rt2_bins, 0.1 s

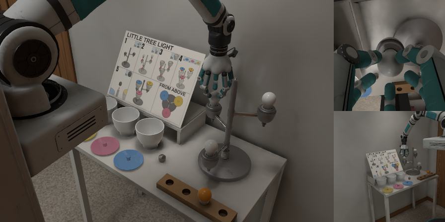R 705 -105 257, 1 0 -100, -91 -41 -1, 46, tips 0 -31 146, 28 -11 146, 20 24 146, -18 26 146, -30 -7 147. Base. Camera -235 -526 845, 69 46 -55, 56 -83 0

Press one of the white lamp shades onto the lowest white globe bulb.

0 123 134 136 125 120 138 149 128 125 128 131 127 128 129 130 128 126 130 128 125 127 128 128 128 128
